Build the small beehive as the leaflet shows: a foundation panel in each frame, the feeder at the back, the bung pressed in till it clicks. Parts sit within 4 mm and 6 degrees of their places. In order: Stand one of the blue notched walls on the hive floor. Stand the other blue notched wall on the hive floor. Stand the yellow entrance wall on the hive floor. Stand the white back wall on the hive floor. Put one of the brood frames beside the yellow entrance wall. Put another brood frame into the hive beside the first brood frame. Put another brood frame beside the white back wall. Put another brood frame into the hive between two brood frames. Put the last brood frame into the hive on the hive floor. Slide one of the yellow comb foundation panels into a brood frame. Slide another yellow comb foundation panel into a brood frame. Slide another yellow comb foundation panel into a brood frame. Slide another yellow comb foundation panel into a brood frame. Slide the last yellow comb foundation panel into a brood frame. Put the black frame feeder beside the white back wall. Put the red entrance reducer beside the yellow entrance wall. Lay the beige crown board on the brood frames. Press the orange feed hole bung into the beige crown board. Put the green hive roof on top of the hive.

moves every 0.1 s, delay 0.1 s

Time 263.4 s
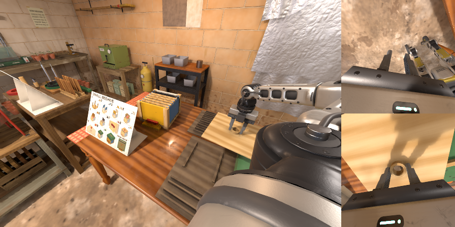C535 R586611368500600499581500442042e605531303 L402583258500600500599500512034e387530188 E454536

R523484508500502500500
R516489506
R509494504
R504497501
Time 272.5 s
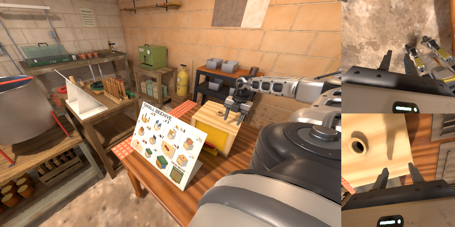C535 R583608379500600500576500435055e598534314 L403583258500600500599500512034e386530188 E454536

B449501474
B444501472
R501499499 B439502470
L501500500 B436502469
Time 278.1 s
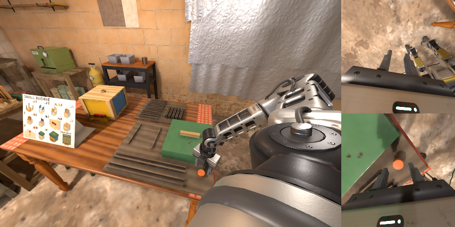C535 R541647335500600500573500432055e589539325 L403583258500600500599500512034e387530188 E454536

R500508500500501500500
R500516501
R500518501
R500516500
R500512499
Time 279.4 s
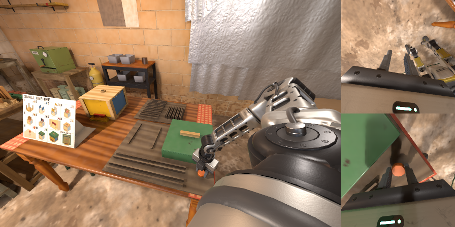C535 R541656336500600500573500431034e584543329 L403583258500600500599500512034e387530188 E454536

R499500500500500500490
R500500500500500500490
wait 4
R500487500
R500474501
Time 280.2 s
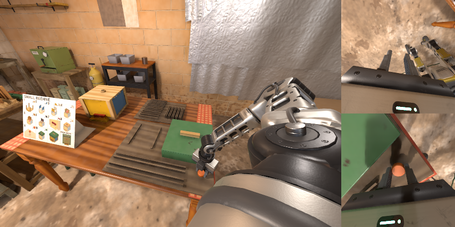C535 R541656336500600500573500431034e584543329 L403583258500600500599500512034e387530188 E454536

R502463502
R506457505
R515459514e527487472
R522464522500499499500e525491472
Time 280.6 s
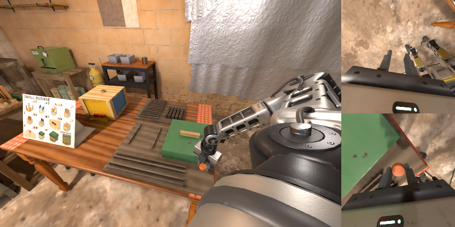C535 R542641337499600500573500431034e593537321 L403583258500600500599500512034e387530188 E454536

R526467525
R528468527500499500500
R528469527
R527469527
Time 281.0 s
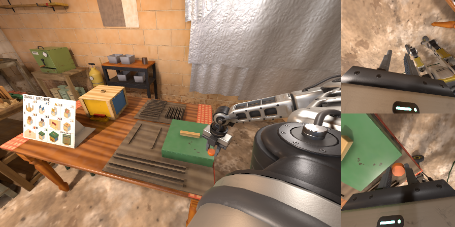C535 R553626347500600500574500432034e602533310 L403583258500600500599500512034e387530188 E454536

R526470526500499500500e506501489
R525472524
R521477520
R516482515500499499500
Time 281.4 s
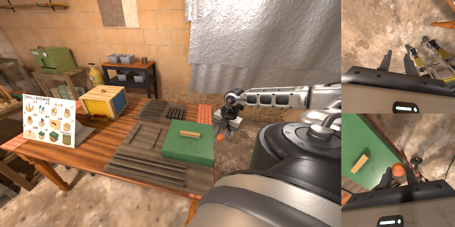C535 R564612359499600500574501433034e605532304 L403583258500600500599500512034e387530188 E454536

R510487511
R506493507
R503497503
hold
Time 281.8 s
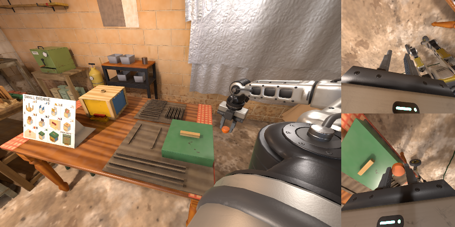C535 R569606364500600500575500434034e605532304 L403583258500600500599500512034e387530188 E454536

hold
hold
B502500501
B507500503
B514500507
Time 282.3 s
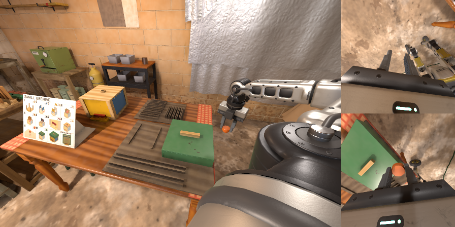C535 R570606364500600500575500434034e605532304 L403583258500600500599500512034e387530188 E454536

B521500510
B527500513
B534501517
B540501520
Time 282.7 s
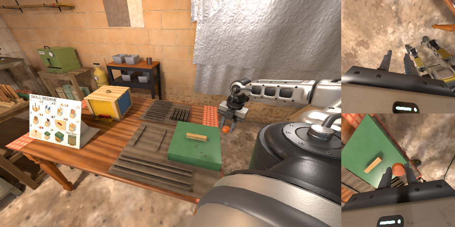C535 R570606364500600500575500434034e605532304 L403583258500600500599500512034e387530188 E454536

R498500501 B546501523
B551501525
B556501527
B560502529
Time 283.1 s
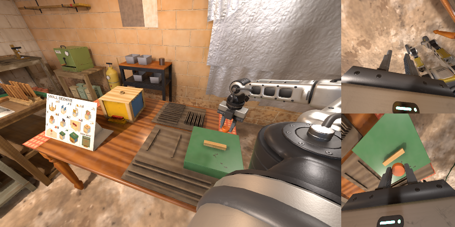C535 R569606364500600500575500434034e605532304 L403583258500600500599500512034e387530188 E454536

B564502532
B566502533
B568502534
L500500499 B570502535
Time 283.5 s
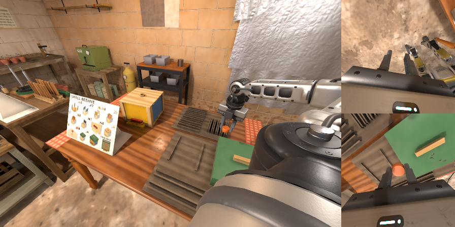C535 R569606364500600500575500434034e605532304 L403583258500600500599500512034e387530188 E454536

B571502535
B571503535
B571503535
B570502534
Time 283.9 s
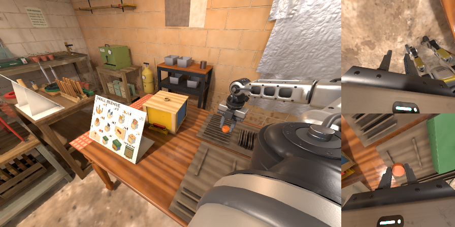C535 R569606364500600500575500434034e605532304 L403583258500600500599500512034e387530187 E454536

B567502533
B564502532
B561502530
B557501528
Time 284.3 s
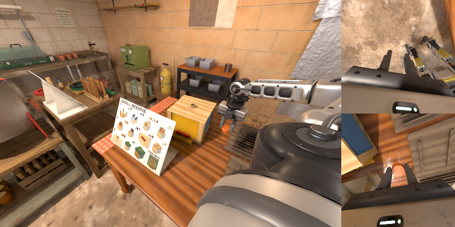C535 R569606364500600500575500434034e605532304 L403583258500600500599500512034e387530187 E454536

B553501526
B548501524
L500500500 B542501521
B536501518
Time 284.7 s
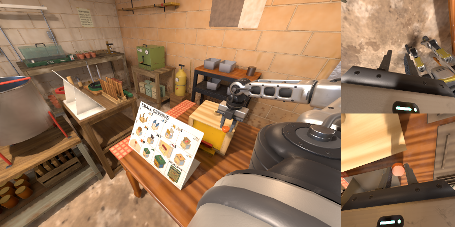C535 R569606364500600500575500434034e605532304 L403583258500600500599500512034e387530187 E454536

R502500499 B530500515
B523500511
B516500508
B509500505
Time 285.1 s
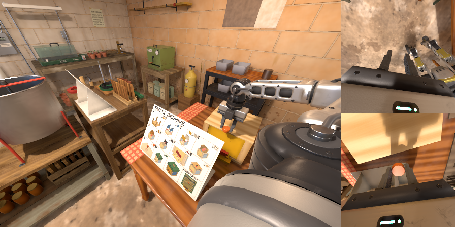C535 R570606364500600500575500434034e605532304 L403583258500600500599500512034e387530187 E454536

hold
hold
R511499510
R522498521500499500500
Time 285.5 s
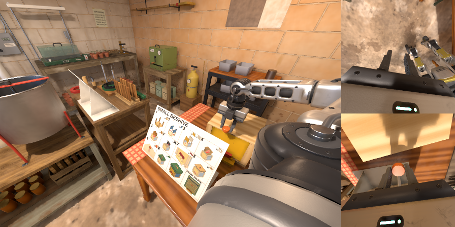C535 R570606364500600500575500434034e605532304 L402583258500600500599500512034e387530188 E454536

R531498530
R538497535500499500500
R540497536
R538497535501499500500
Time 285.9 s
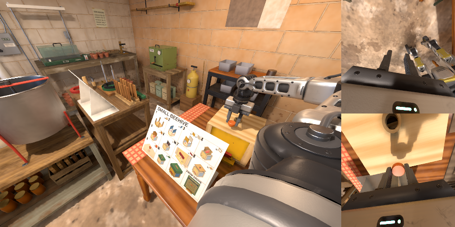C535 R583605376500600499576500435034e602533309 L403583258500600500599500512034e387530188 E454536

R533497531
R526498525501499499500
R516502516
R508505508
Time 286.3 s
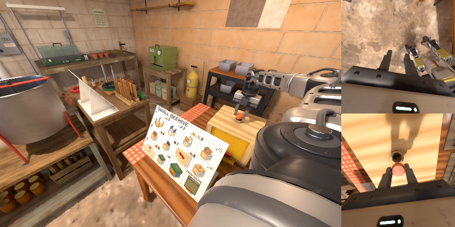C535 R597604389499600500577501436034e595535318 L402583258500600500599500512034e387530187 E454536

R504503503
R501501501
hold
hold
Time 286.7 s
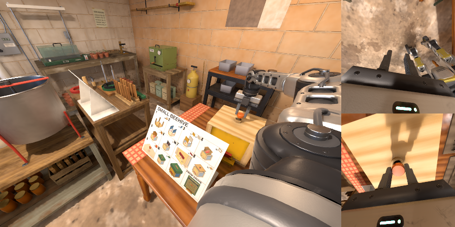C535 R599605391500600500577500436034e593535321 L402583258500600500599500512034e387530188 E454536

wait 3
R499500500
hold
hold
R500501499
hold
R500500500
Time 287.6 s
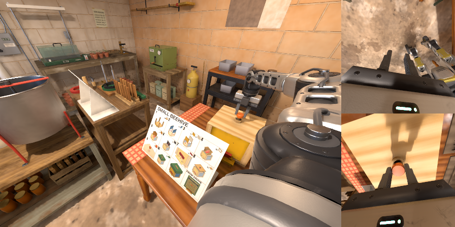C535 R599606391500600500577500436034e593535321 L403583258500600500599500512034e387530188 E454536

hold
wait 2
R500505501
R500511502500499500500
R500512502
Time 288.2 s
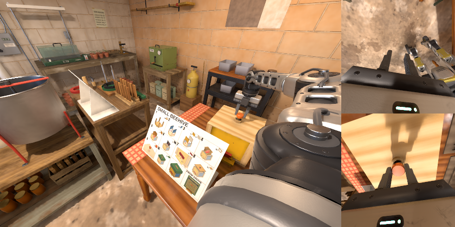C535 R599606391500600500577500436034e593536321 L403583258500600500599500512034e387530188 E454536

R500509500
R500508500
R500508500
R500508500
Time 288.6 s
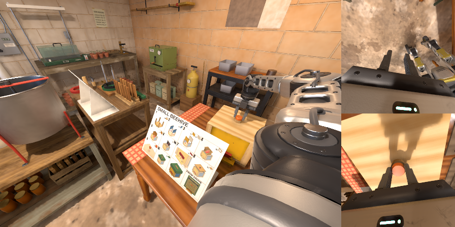C535 R599611392500600500577500437034e592536323 L403583258500600500599500512034e387530188 E454536

R500510500
R500513500
R500514500
R500514500
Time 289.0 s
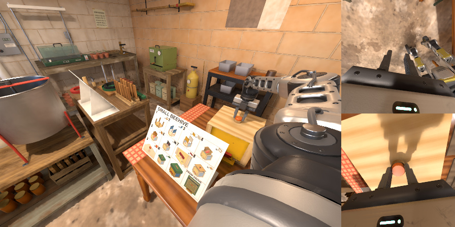C535 R599612393500600501577501436034e591537324 L403583258500600501599500512034e387530188 E454536

R500513500
R500508500
R500502500
R500498500
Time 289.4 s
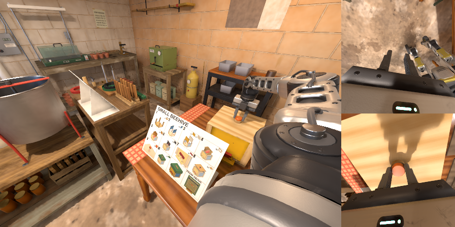C535 R599612392500600501577501436034e591537324 L403583258500600500599500512034e387530188 E454536

R500494500
hold
hold
hold
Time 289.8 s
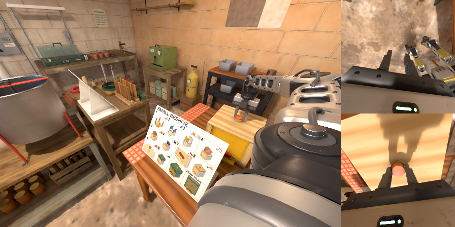C535 R599610392500600500577500437034e592536322 L402583258500600500599500512034e387530188 E454536

hold
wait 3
R500501500
R500503500
hold
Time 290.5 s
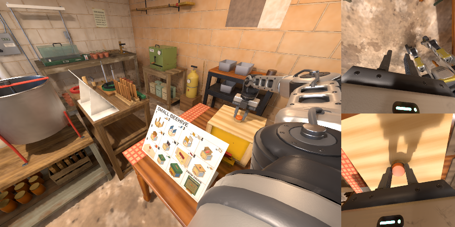C535 R599611392500600500577500437034e592536323 L402583258500600500599500512034e387530188 E454536

R500501500500500500514
hold
hold
hold
R499498499
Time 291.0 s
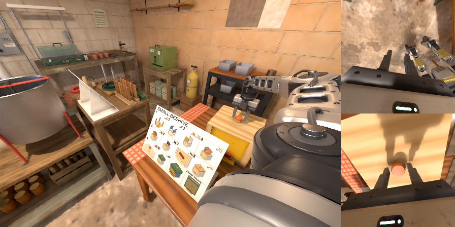C535 R599611392500600500577500437048e591536323 L403583258500600500599500512034e387530188 E454536

R498488498500501500500
R495479496500504500497
R486480490500509500500e514498486
R478487483500514500500e517498481
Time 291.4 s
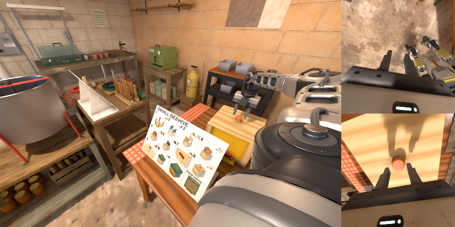C535 R597605390500600500574500433045e593535321 L402583258500600500599500512034e387530188 E454536

R474493480500517500500e514497483
R473497479499517500500e511497485
R473499480499517500500e509500487
R472500480500517501500e507498489
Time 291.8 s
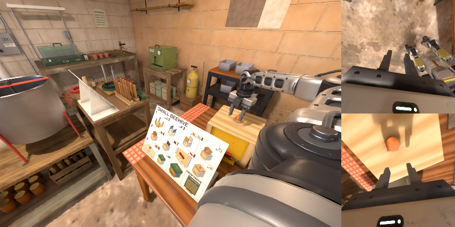C535 R586602382501600500556500417045e600534313 L402583258500600500599500512034e387530188 E454536

R473500480500518501500e506497491
R473500479499518500500e505497491
R474500480499516500500e503498495
R476501482500515501500e503499495
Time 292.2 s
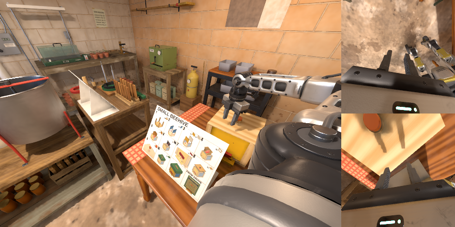C535 R574602373501600500532500405045e602533309 L403583258500600500599500512034e387530188 E454536

R480500485500513501500e501500498
R484500488499510500500
R489500492499507500500
R493500496500504501500
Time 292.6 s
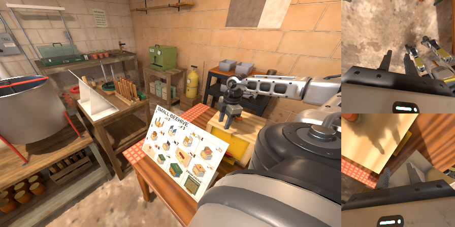C535 R566602367500600500515500401045e603533307 L403583258500600500599500512034e387530188 E454536

R497500498500502500500
R500500499500501500500
hold
hold
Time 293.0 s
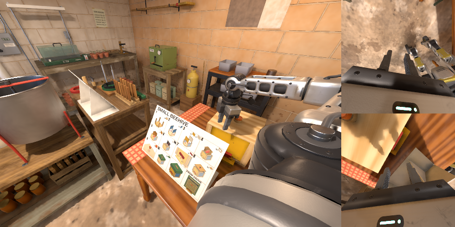C535 R565602366500600500512500401045e603532307 L403583258500600500599500512034e387530188 E454536

hold
B496500499
B488500496
B479500493
B470500490
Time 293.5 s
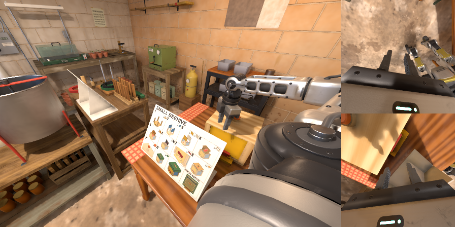C535 R565602366500600500512500401045e603532308 L403583258500600500599500512034e387530188 E454536

B463501488
R500500500 B456501485
B449501483
B443501481
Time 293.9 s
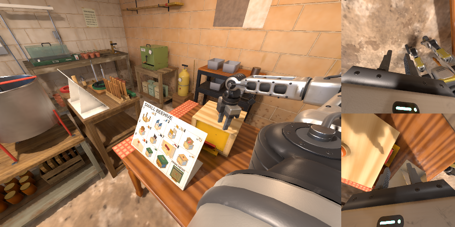C535 R565602366500600500512500401045e601532309 L403583258500600500599500512034e386530189 E454536

B439501480
R501500499 B436501479
L500500500 B433501478
B431501477
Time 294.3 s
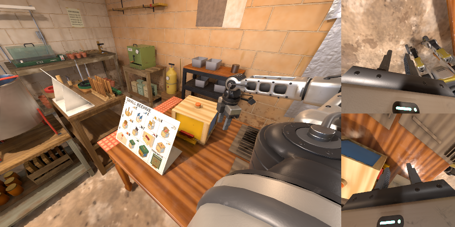C535 R565602366500600500512500401045e600532310 L403583258500600500599500512034e385530189 E454536

B431501477
B432502477
B434502478
B437501479
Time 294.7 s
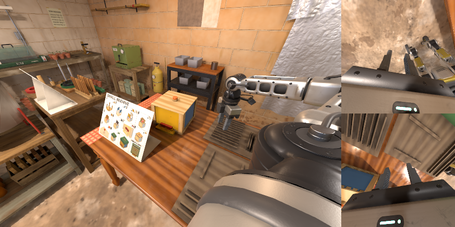C535 R565602366500600500512500401045e600532310 L402583258500600500599500512034e385530189 E454536

B441501480
B445501482
B451501484
B458500486
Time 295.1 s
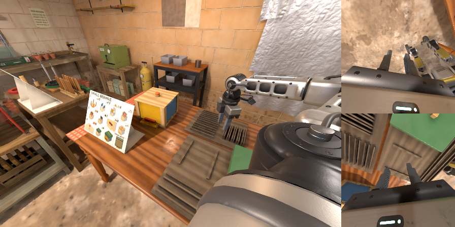C535 R565602366500600500512500401045e601532309 L402583258500600500599500512034e385530189 E454536

R499500501 B466500489
B474500491
B482500494
B491500497
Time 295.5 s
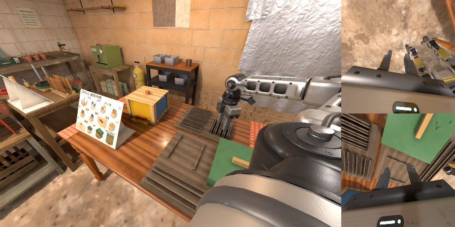C535 R564602366500600500512500401045e602532308 L402583258500600500599500512034e386530188 E454536

hold
hold
hold
hold
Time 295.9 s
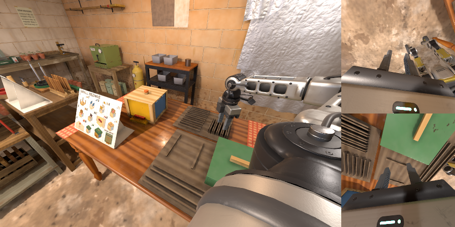C535 R565602366500600500512500401045e604532307 L403583258500600500599500512034e387530187 E454536

hold
hold
R507509493500505500500
R515519485500510500500
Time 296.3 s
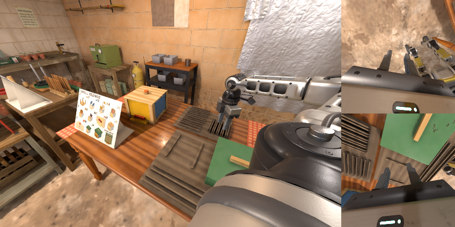C535 R565603366500600500511500401045e603532307 L403583258500600500599500512034e387530188 E454536

R522527478500515500500
R525532473500518500500
R527536471500518500500e509498479
R527536472500518500500e508500480
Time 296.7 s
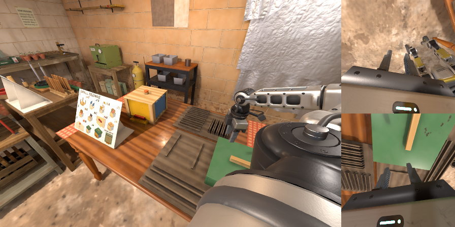C535 R575616355500600500487500401045e607530300 L403583258500600500599500512034e387530188 E454536

R526532473500518500500e506499483
R526526474500518500500e505497485
R522515477500515500500e505497483
R517506482500512500500
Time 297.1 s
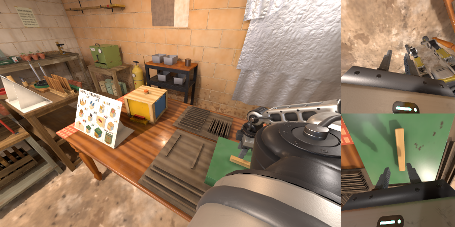C535 R586629344500600500461500408045e610530292 L403583258500600500599500512034e387530188 E454536

R511504489500508500500
R506505494500504500500
hold
hold
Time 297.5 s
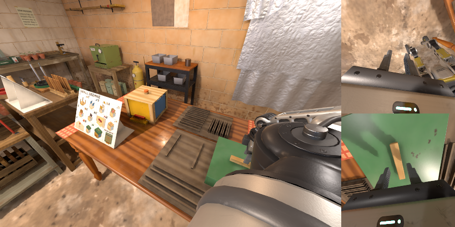C535 R590630339500600500452500412045e611529288 L403582258500600500599500512034e387530188 E454536

hold
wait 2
R500510499e498499509 Le500495501
R499519499e497502514
R499521500e497506513
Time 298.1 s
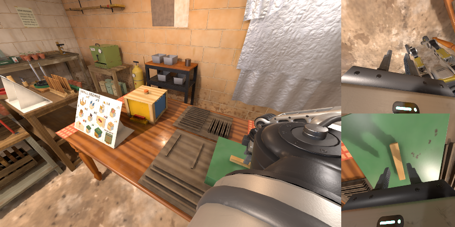C535 R590633339500600500452500412045e610529289 L403583258500600500599500512034e387530188 E454536

R500518500
R500513499
R500508499
R500504500
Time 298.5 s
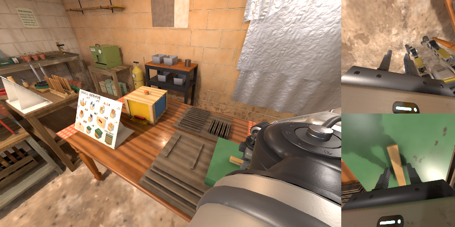C535 R590641339500600500452500412045e609533294 L403584258500600500599500512034e387530188 E454536

hold
hold
R500500500500500500460
R500500500500500500460
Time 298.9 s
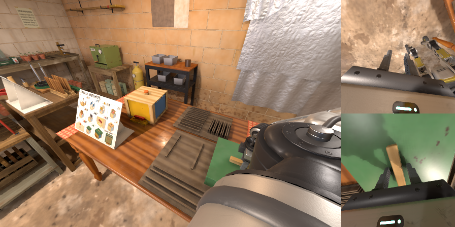C535 R590642339500600500452500412045e609533295 L403584258500600500599500512034e387530188 E454536

R500500500500500500467
hold
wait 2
R500487500
R500473500
